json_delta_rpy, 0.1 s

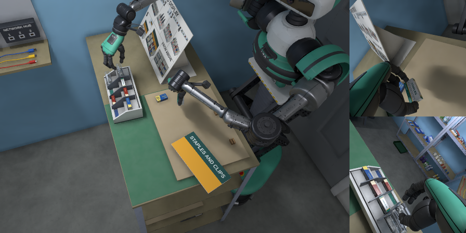R 668 -239 1037, -6 -2 -100, 90 44 -6, 27, tips 15 25 124, 24 68 126, 6 68 125, -10 41 66, -21 40 60. L 454 -30 969, 6 6 -100, 38 92 8, 31, tips 15 -15 125, 15 -77 125, 6 -45 63, -10 -43 56, -22 -42 51. Base. Camera 756 674 1926, -21 -53 -82, -94 34 3

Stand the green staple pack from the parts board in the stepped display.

{"right": {"position": {"x": -6.9, "y": 6.2, "z": 3.3}, "rotation": {"roll": 0.4, "pitch": -0.6, "yaw": 3.8}}, "left": {"position": {"x": 3.3, "y": -2.7, "z": 3.0}, "rotation": {"roll": -1.6, "pitch": 0.6, "yaw": 5.6}, "grip": 0.16}}
